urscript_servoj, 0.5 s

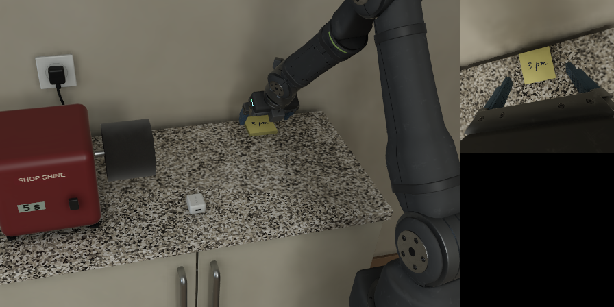R joints 81 43 94 -28 11 35, 100 -635 49, 0 -55 -83, -100 0 0, 110. Camera 541 513 864, -23 -76 -61, -96 26 5
servoj([1.4134, 0.7533, 1.6330, -0.4835, 0.1977, 0.6092])
rq_move(0)

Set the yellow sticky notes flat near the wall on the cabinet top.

servoj([1.4044, 0.5377, 1.6819, -0.1569, 0.4854, 0.2930])
